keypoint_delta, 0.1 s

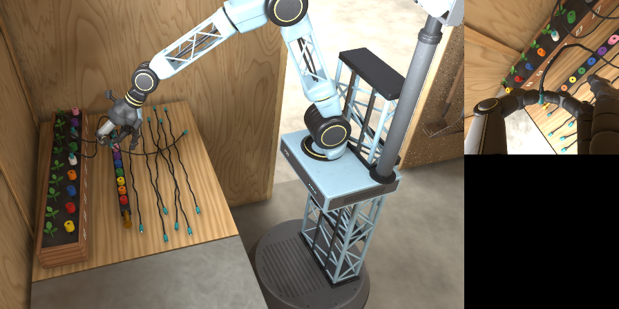R -395 922 1101, -53 83 -15, 48 44 76, 4, tips 0 -16 157, 30 95 176, 0 12 160, -30 95 177. Base. Camera 2073, 1 66 75, 100 -2 0

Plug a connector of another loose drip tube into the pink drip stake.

R474508540488494514482490509t500524483i500499500m500463471r500499500 B500500500
